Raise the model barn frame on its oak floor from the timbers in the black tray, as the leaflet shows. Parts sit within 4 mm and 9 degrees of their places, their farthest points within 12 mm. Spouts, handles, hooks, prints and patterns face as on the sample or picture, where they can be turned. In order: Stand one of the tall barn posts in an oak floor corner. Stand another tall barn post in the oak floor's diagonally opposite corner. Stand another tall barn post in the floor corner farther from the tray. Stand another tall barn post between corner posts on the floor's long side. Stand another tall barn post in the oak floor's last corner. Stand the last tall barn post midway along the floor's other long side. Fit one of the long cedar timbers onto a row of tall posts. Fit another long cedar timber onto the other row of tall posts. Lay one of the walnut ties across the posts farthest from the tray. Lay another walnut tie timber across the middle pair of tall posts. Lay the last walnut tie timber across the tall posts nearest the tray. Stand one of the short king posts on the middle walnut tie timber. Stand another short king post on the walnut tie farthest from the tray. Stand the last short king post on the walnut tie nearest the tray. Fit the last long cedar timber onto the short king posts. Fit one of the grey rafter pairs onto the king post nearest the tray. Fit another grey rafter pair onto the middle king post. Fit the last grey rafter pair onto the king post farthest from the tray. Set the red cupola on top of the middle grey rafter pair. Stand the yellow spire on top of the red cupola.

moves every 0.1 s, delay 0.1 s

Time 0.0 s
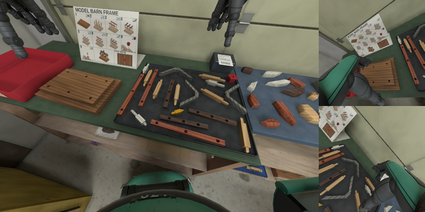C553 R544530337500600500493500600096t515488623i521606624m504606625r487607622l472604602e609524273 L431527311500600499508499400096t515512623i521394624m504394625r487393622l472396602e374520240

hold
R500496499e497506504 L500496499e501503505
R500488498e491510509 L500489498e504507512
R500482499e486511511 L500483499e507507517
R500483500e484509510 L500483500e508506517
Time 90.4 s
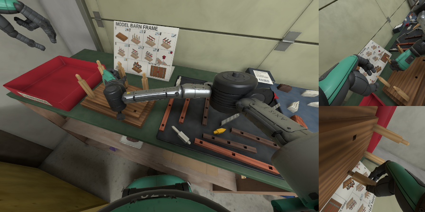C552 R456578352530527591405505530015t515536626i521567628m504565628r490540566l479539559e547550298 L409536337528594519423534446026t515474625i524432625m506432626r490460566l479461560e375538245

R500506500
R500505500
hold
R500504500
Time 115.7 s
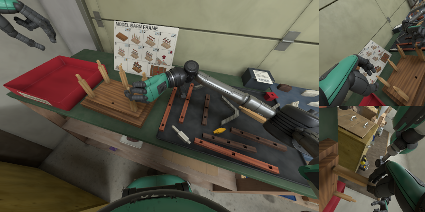C552 R473568316407523528470496405006t513536625i521556627m503558626r490540566l479539559e592565280 L409535337528594519423534446026t515474625i524432625m506432626r490460566l479461560e375538245

R500515501e497509495
R501514501t503502498e498508496
R501515501500500498500
R500517501t503501497
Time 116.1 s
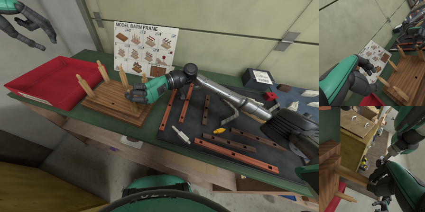C551 R473570316407522528471496405006t514538625i520557627m503559627r490540566l479539559e591568280 L409536338528594519423534446026t515474625i524432625m506432626r490460566l479461560e375539245

R500500502500500499500t503507496
R500500503t504512496
Rt503517496
L500500501
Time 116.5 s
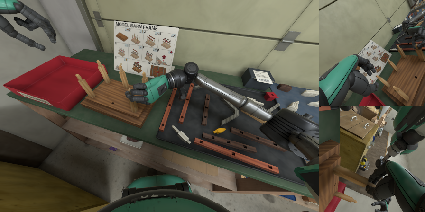C552 R474570316407522528471496404006t517534624i521555626m503556626r490540566l479539559e591568279 L409536337528594519423534446026t515474625i524432625m506432626r490460566l479461560e375538245

hold
hold
Ri500491497m500496498
hold
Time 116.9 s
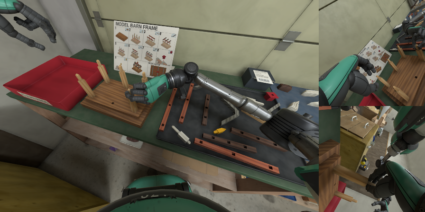C552 R474570316407522528471497404005t517537625i521557627m503558626r490540566l479539559e591568279 L409536337528594519423534446026t515474625i524432625m506432626r490460566l479461560e375538245

hold
hold
hold
hold
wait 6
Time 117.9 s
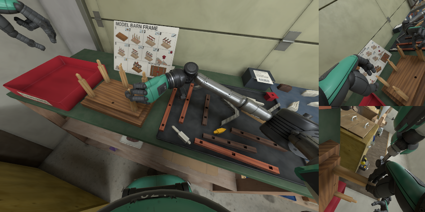C552 R473570316407522528471497404005t517537625i521556627m503558626r490540566l479539559e591568279 L409536337528594519423534446026t515474625i524432625m506432626r490460566l479461560e375538245

hold
hold
hold
hold
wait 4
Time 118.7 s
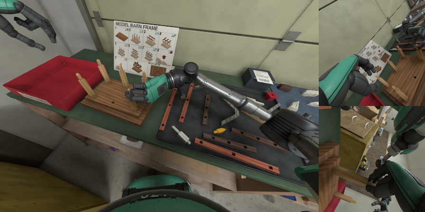C552 R473570316407522528471497404006t517537625i521556627m503558626r490540566l479539559e591568279 L409536337528594519423534446026t515474625i524432625m506432626r490460566l479461560e375538245

hold
hold
R500503499500500498500t501509497i500494498m500497499
Rt500502500i500499500m500499500
Rt500499500i500501500m500501500
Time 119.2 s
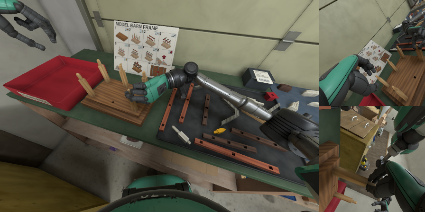C552 R473570316407523528471497404006t517536625i521556627m503558626r490540566l479539559e591568279 L409536337528594519423534446026t515474625i524432625m506432626r490460566l479461560e375538245

R501503500t500499500i500502500m500502500
Rt500498500i500503500m500502500
Rt501498500i500503500m500503500
Rt500494499i500509499m500506499
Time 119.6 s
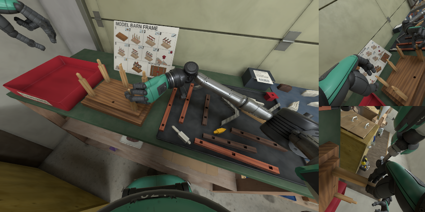C552 R474570316407523528471497404010t516534625i521558627m503560626r490540566l479539559e591567279 L409536337528594519423534446026t515474625i524432625m506432626r490460566l479461560e375538245

Rt500491499i501513499m502509499
Rt500491499i502511498m502506499
Rt499495500i502504499m503502500
Rt499500500i502498500m502500500
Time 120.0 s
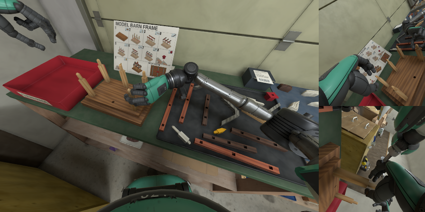C552 R474570316407524528471497404030t516525624i522571625m505568625r490540566l479539559e591567279 L409536337528594519423534446026t515474625i524432625m506432626r490460566l479461560e375538245

hold
hold
Ri500499500
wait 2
R501498499
R505493498
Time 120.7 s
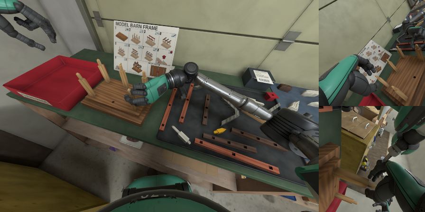C552 R474570316407524528471497404027t515526624i524568626m506568625r490540566l479539559e591567279 L409536337528594519423534446026t515474625i524432625m506432626r490460566l479461560e375538245

R511487498499501499500
R519483501495504496500
R526482504492508492500e523477495
R531485510487513487500e526470494
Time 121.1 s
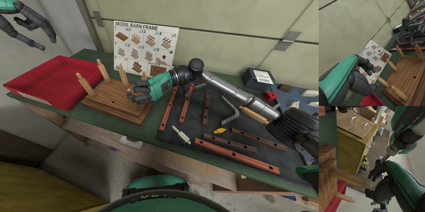C552 R478566315408527529468495405027t515526624i524568626m506568625r490540566l479539559e594565278 L409536337528594519423534446026t515474625i524432625m506432626r490460566l479461560e375538245

R533488514484516484500e524468494
R533493515482517482500
R532496515482517482500
R532498516482517482500
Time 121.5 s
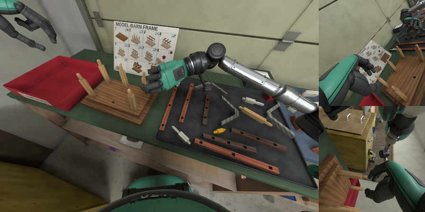C552 R491562321423551539448485416027t515526624i524568626m506568625r490540566l479539559e604553276 L409536338528594519423534446026t515474625i524432625m506432626r490460566l479461560e375539245

R532498516482517482500
R531499515482517482500
R531500515483518482500
R531501516483518482500e500481504
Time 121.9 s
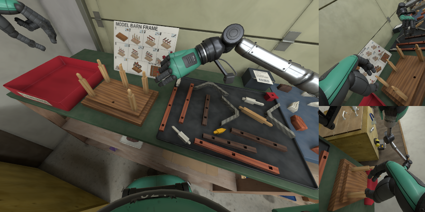C552 R505563327449577538426482436027t515526624i524568626m506568625r490540566l479539559e608544275 L409536337528594519423534446026t515474625i524432625m506432626r490460566l479461560e375539245

R531502516482518482500e498482506
R531502516482517482500
R532503516482518482500
R532503516483519483500
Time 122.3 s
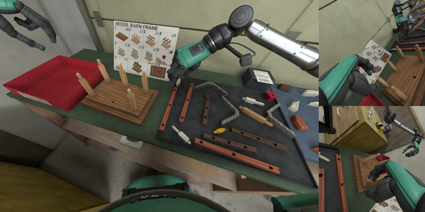C552 R519564333479595525409490460027t515526624i524568626m506568625r490540566l479539559e607537276 L409536337528594519423534446026t515474625i524432625m506432626r490460566l479461560e375538245

R533504514484520484500
R535506512485522486500
R536507510485523488500
R537507508487525490500e505493495
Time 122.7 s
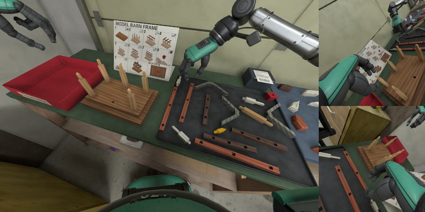C552 R534566338504600504401504489027t515526624i524568626m506568625r490540566l479539559e606534279 L409536337528594519423534446026t515474625i524432625m506432626r490460566l479461560e375538245

R537507506488526491500e509493490
R537508503490528493500
R537509500492528495500
R537509497495529496500
